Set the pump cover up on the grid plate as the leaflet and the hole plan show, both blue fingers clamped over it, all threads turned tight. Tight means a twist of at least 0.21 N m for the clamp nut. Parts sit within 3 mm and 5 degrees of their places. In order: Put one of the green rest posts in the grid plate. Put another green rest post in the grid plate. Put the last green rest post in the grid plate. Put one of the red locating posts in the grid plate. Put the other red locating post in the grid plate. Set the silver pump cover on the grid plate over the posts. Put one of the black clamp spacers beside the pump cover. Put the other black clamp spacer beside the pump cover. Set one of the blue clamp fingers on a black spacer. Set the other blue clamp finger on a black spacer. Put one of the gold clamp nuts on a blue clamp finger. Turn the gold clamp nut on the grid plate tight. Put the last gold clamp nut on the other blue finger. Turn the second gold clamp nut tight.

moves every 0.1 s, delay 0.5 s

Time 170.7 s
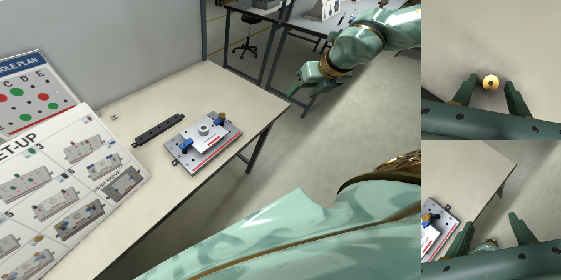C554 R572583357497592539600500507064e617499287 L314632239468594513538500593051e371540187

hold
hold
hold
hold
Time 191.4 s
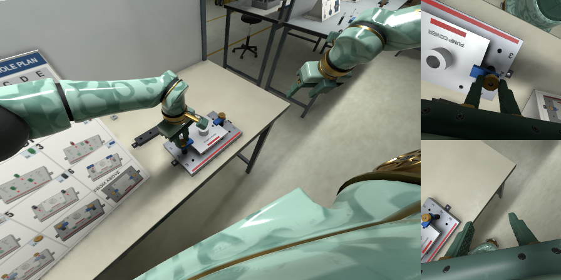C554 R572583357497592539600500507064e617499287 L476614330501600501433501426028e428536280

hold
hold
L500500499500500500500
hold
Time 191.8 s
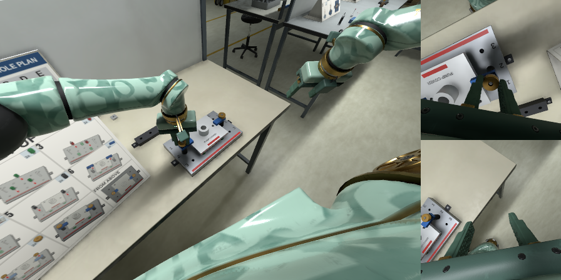C554 R572583357497592539600500507064e617499287 L476614329501600500400501494028e429535280

hold
hold
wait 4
L499499500500477501511
L498499500501455501500
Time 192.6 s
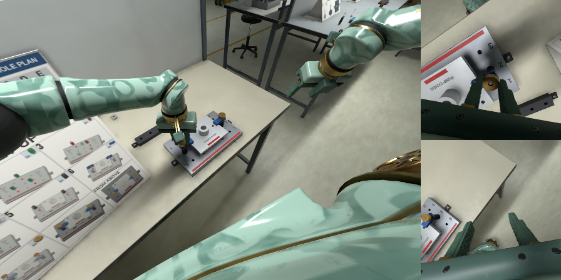C554 R572583357497592539600500507064e617499287 L476614329501600500400501498028e429535280

L498499500501445500500
L499499500501445500500
L500499500501444500500
L500499500501445499500
L500500499501445499500
L500500499501445500500
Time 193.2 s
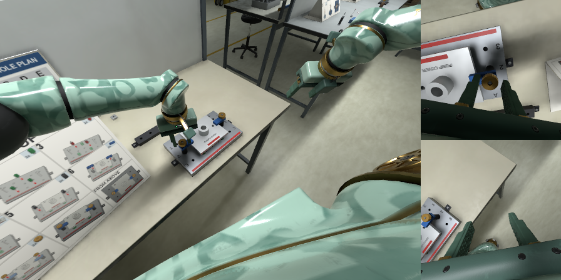C554 R572583357497592539600500507064e617499287 L476614330500600500410500457039e429535280

L500500500501445500500e498509499
L500499500501444499500
L500500499501444499500
L500500499501445500500
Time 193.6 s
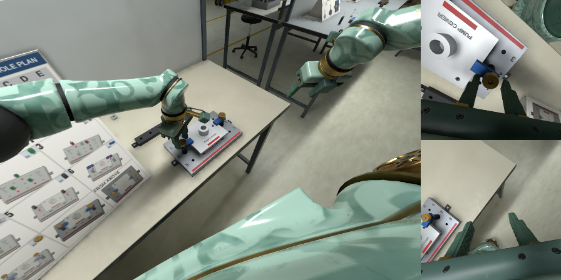C554 R572583357497592539600500507064e617499287 L476613330500600500471500404039e428536280

L501500499501445500500
L500500500501445500500
L500500500501445500500
L500500499501445500500
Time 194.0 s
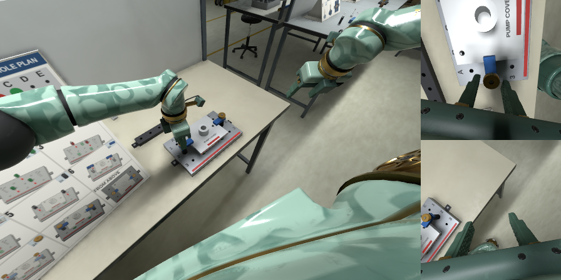C554 R572583357497592539600500507064e617499287 L475613330500600500550500414039e427540279

L500500499501445500500
L500499499501445499500
L500500499501445499500e499513499
L500500499501445500500
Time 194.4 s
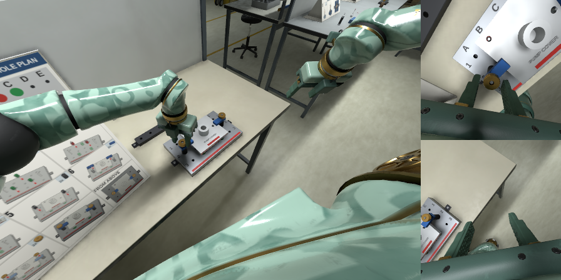C554 R572583357497592539600500507064e617499287 L476614330500600500598500479039e427542279

L501500499500445500500
L501499500500445500500
L501500499501445500500
L500500499501445500500
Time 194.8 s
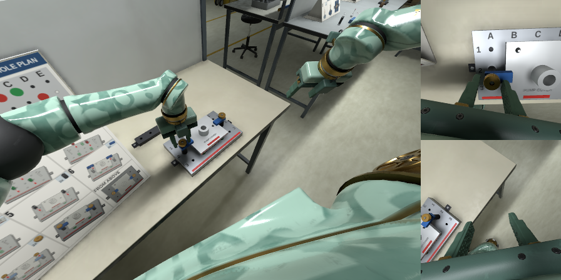C554 R572583357497592539600500507064e617499287 L476613330500600500582500557039e426545279

L500500499501444500500
L500499500501448500461
L501500499500468500500
L501500498500492500500
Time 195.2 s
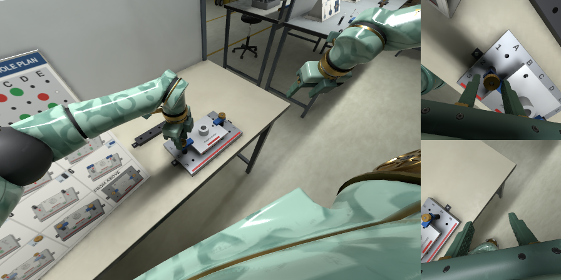C554 R572583357497592539600500507064e617499287 L476613330500600500514500599039e426550278

L501501499500521500500
L500500499499544500500
L500500499499555500500
L500500498498557500500e499492501
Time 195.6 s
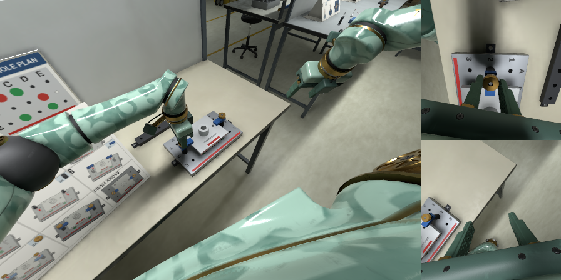C554 R572583357497592539600500507064e617499287 L476613330500600500441500581028e427554277

L500500498498557501500
L500500498499556501500
L500500498499556501500
L500500498498556501500
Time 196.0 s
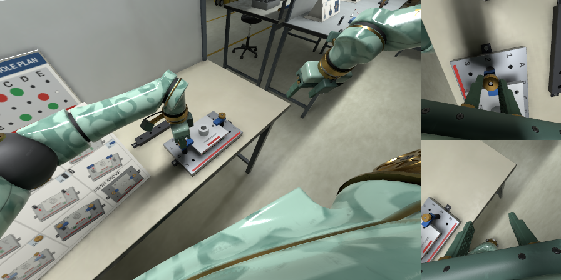C554 R572583357497592539600500507064e617499287 L476614330500600501475499597028e427553277

L500500498498556501500
L499500498499556501500
L499500498499557501500
L499500498498556501500
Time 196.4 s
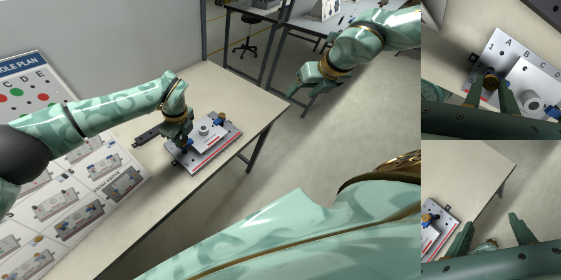C554 R572583357497592539600500507064e617499287 L476614330500600501546499589028e426549278

L498500498499556501500
L498500498499557501500
L498499498499557502500
L498499498499556502500
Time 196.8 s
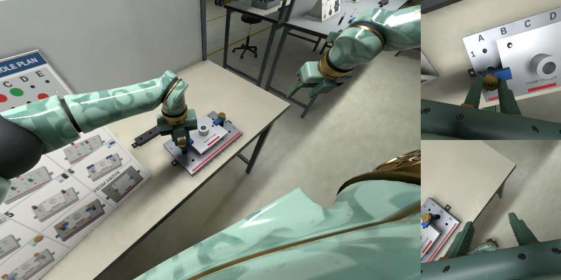C554 R572583357497592539600500507064e617499287 L476614330501600501599499516028e426545279

L498499498499556501500e500496500
L497499499499556501500
L497499499499556501500
L497499499499556501500
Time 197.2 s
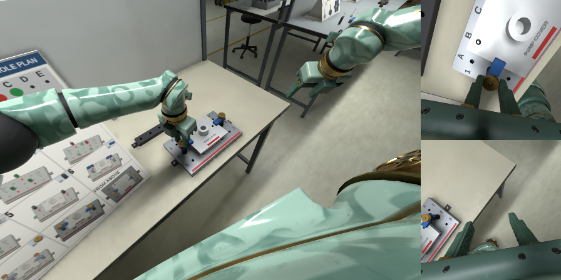C554 R572583357497592539600500507064e617499287 L476614330501600500578499438028e427541279

L497499499499556502500
L497499499499556502500
L497499500499556502500
L497499500499556502500
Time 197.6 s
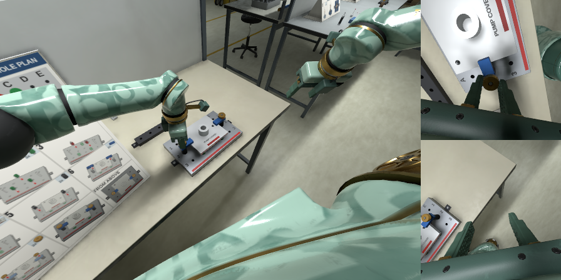C554 R572583357497592539600500507064e617499287 L476614330501600500508500400028e428539279

L497499500499557502500
L497499500499553502500
L497499500499533501500
L497499500500512501500
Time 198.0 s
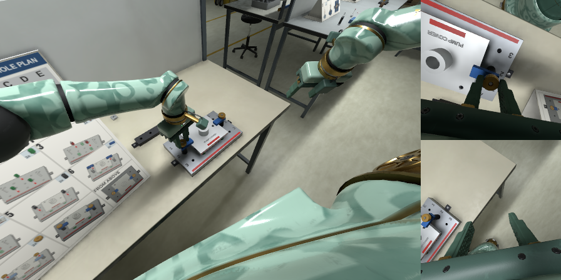C554 R572583357497592539600500507064e617499287 L476614330501600501432501427028e428536280

hold
hold
L500500499500500500500
hold
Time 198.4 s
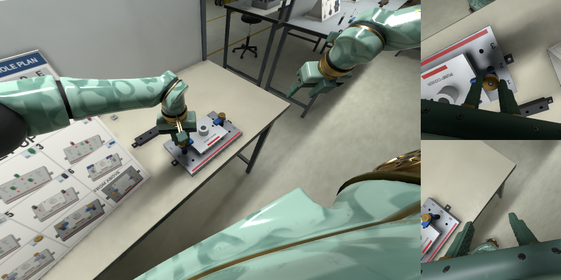C554 R572583357497592539600500507064e617499287 L476614329501600500400501495028e429535280

hold
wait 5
L500499499500496501511
L499499500500478501500
L498499501501457501500
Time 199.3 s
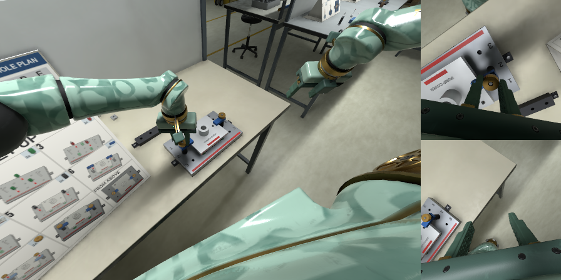C554 R572583357497592539600500507064e617499287 L476614329501600500400501499028e429534280

L498499500501447500500
L499499499501445499500
L500499500501444499500
L500499500501444500500
L500500500501445500500
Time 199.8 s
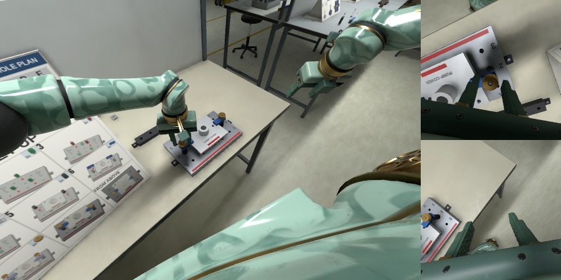C554 R572583357497592539600500507064e617499287 L476614330500600500403500477039e430534280

L500500499501445499500
L500500499501444499500
L500500500501445500500e498508499
L500500500501445500500
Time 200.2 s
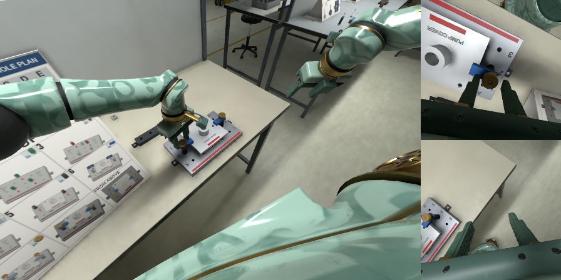C554 R572583357497592539600500507064e617499287 L476614330500600500451500413039e429535280

L500499499501444500500
L500499499501445500500
L501500500501446500500
L501500499501445499500
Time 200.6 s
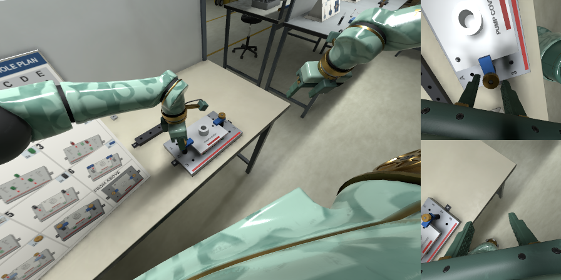C554 R572583357497592539600500507064e617499287 L476614330500600500531500405039e428537280

L501500499501444499500
L500500499501445500500
L500500500501445500500e499510499
L500500500501445500500
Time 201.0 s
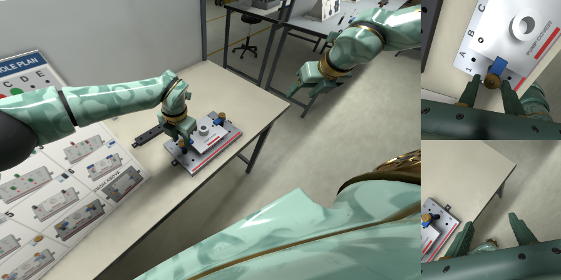C554 R572583357497592539600500507064e617499288 L476614330500600500591500458039e427540279

L499499499501444500500
L500499499501445500500
L500500499501445500500
L501500499501445499500
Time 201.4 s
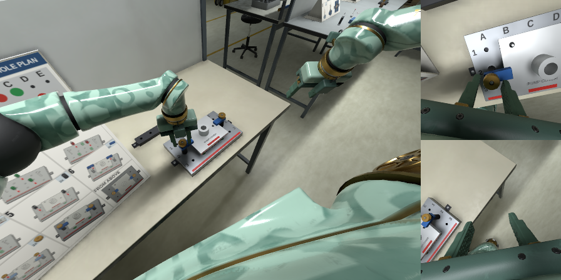C554 R572583357497592539600500507064e617499287 L476614330500600500592500538039e427543279

L500500500501445499500
L500500500500445500500
L500500499500449500461e503513498
L501500499500468500500
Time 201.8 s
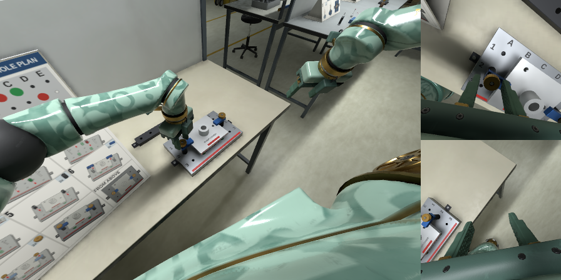C554 R572583357497592539600500507064e617499287 L476614330500600500534500594039e426547278

L500501499500492500500
L501501499500521500500
L500501499500544500500
L500501499499555500500
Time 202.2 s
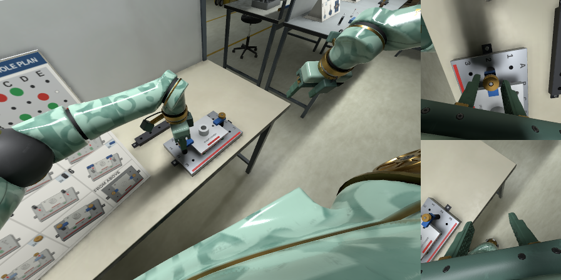C554 R572583357497592539600500507064e617499287 L476614330500600500454500589039e426551278

L500500499499557501500
L500500498499557501500
L500500498499556501500
L500500498498555501500
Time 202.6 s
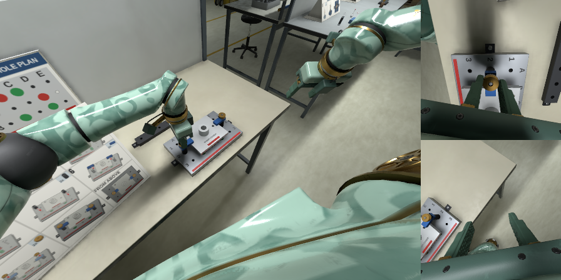C554 R572583357497592539600500507064e617499288 L476614330500600500449500586028e427553277

L500500498498556501500
L500500498498556501500
L499500498499557501500
L499500497499556501500
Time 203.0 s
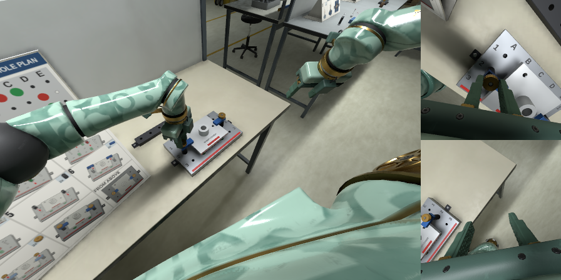C554 R572583357497592539600500507064e617499287 L476614330500600501538499593028e426548278

L499500497499556501500
L498500497499556502500
L498500498499556502500
L498499498498556502500
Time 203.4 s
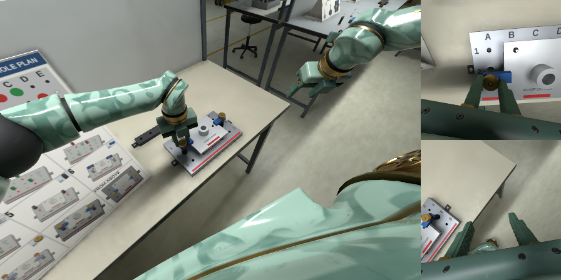C554 R572583357497592539600500507064e617499287 L476614330501600501594499535028e427544279

L497499498499556502500
L497499498499557502500
L497499498499556501500e501497501
L497499499499556501500
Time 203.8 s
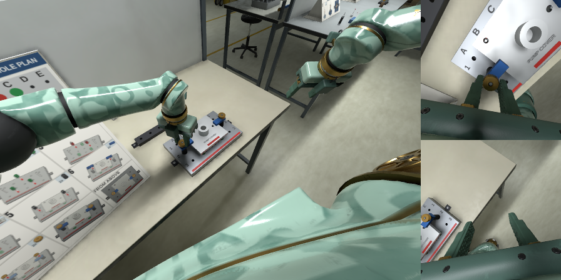C554 R572583357497592539600500507064e617499287 L476614330501600501589499455028e427541279

L497499499499556501500
L497499499499556502500
L496499500499556502500
L497499500499557502500
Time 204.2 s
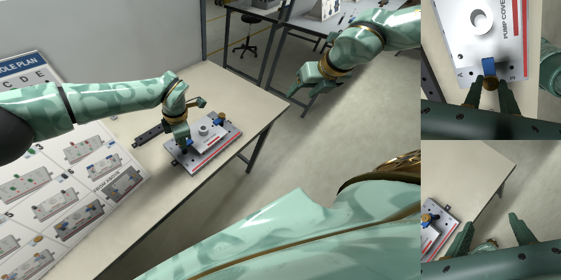C554 R572583357497592539600500507064e617499287 L476614330501600500527500404028e428538279

L497499500499556502500
L497499500499556502500
L497499500499552501500
L497499501500533501500
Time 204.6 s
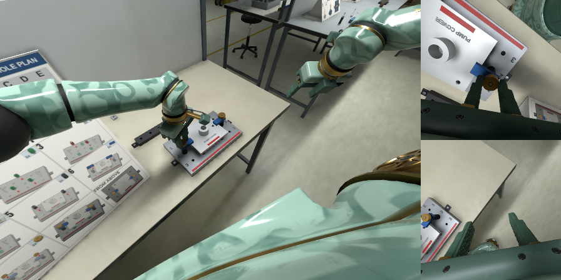C554 R572583357497592539600500507064e617499287 L476614330501600500448501415028e428536280

L497499501500513501500
hold
hold
L500500500500500500500
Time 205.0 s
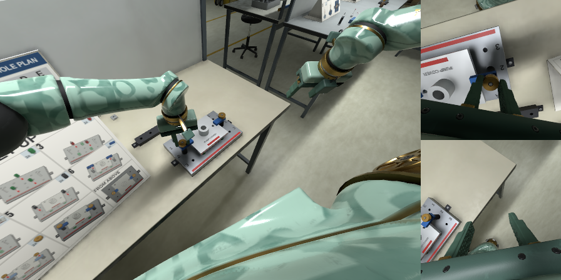C554 R572583357497592539600500507064e617499287 L476614329501600500402501481028e429534280

hold
hold
hold
hold
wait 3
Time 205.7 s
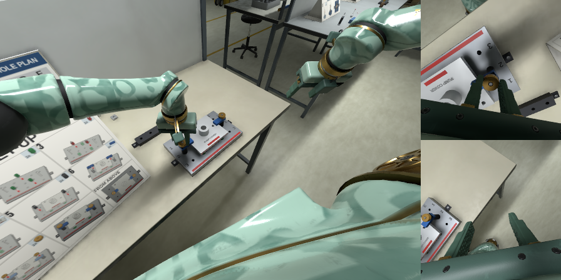C554 R572583357497592539600500507064e617499287 L476614329501600500400501500028e430534280

L500500500500496501511
L499499500500477501500
L498499501501456501500
L498499500501446500500
L499499499501445499500
L500499499501445499500
L500500499501445500500
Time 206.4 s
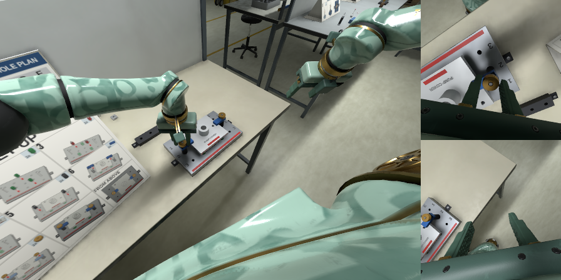C554 R572583357497592539600500507064e617499287 L476614330501600500400500494039e430534280

L500500500501445500500
L500500500501445499500
L500499500501445499500
L500500499501445500500
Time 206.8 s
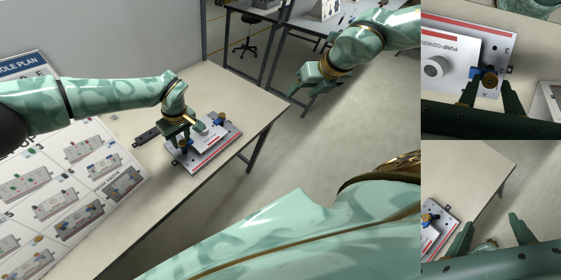C554 R572583357497592539600500507064e617499287 L476614330500600500434500425039e429534280

L500500499501444500500e497508499
L500500499501444500500
L500499500501444499500
L500500500501445499500
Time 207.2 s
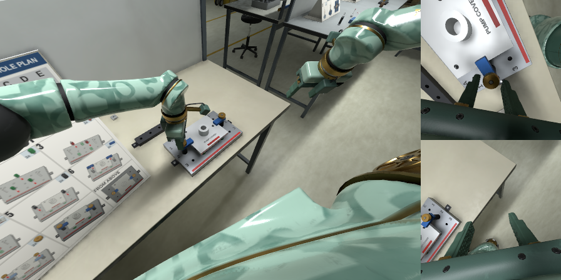C554 R572583357497592539600500507064e617499287 L476614330500600500500500400039e429536280

L500500499501445500500
L500500499501445500500
L501500499501445500500
L501499499501444500500
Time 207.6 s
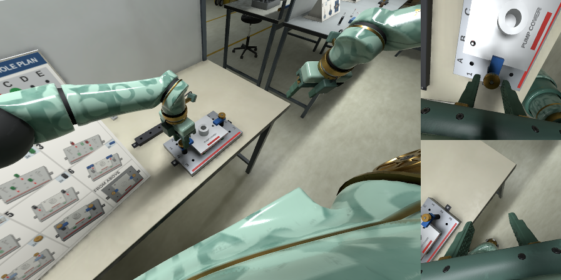C554 R572583357497592539600500507064e617499287 L476614330500600500580500441039e428539279

L500499500501444500500
L500500499501445499500
L500500499501445499500
L500500500500445500500e500512498
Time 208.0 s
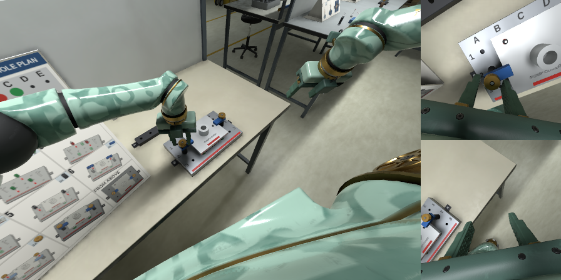C554 R572583357497592539600500507064e617499287 L476614330500600500598500518039e427541279

L500500500500445500500
L501500499501445500500
L500500499501445500500
L500500499501448500461
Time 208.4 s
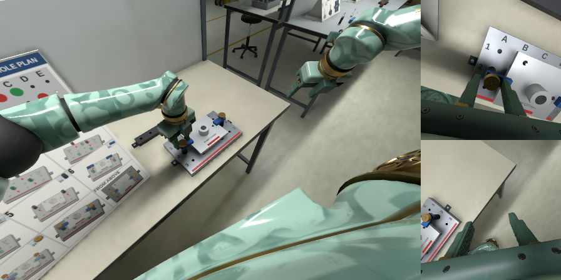C554 R572583357497592539600500507064e617499287 L476614330500600500552499585039e426544279

L500500499500467500500
L501500499500492500500
L500500499500521500500
L500500499499544500500
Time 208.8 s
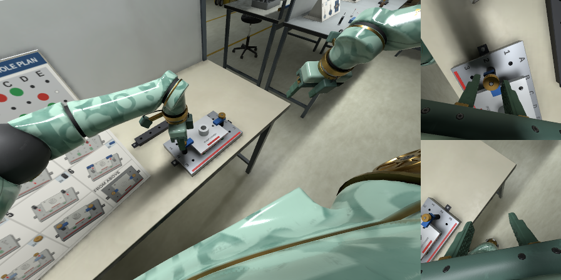C554 R572583357497592539600500507064e617499287 L476614330500600500473500596039e426549278

L500500499499554500500
L500500499499556500500
L500500499499556501500
L500500498498555501500
